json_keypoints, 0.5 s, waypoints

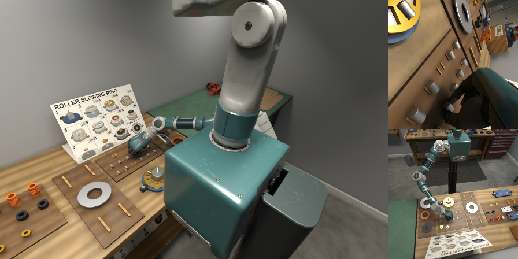R 615 -155 24, 48 1 -88, -2 100 0, 4, tips 15 33 125, 15 60 126, 7 44 74, -10 40 66, -22 39 59. Base. Camera -78 294 757, 49 -66 -57, -75 -65 11
{"arm": {"points": [557.5, -156.4, 129.6, 615.5, -167.0, 24.5, 615.0, -142.9, 24.5], "thumb": [14.5, 33.0, 124.7], "index": [15.5, 60.2, 125.7], "middle": [6.7, 44.0, 74.2], "ring": [-10.2, 39.9, 66.2], "little": [-21.8, 39.2, 59.4]}, "base": [0.0, 0.0, 0.000]}

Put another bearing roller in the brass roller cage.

{"arm": {"points": [556.4, -157.0, 127.1, 614.9, -164.8, 22.1, 614.4, -144.6, 22.3], "thumb": [15.5, 40.1, 122.8], "index": [16.8, 52.2, 123.5], "middle": [6.7, 44.1, 70.0], "ring": [-10.2, 39.9, 62.4], "little": [-20.6, 39.2, 56.1]}, "base": [0.0, 0.1, 0.000]}
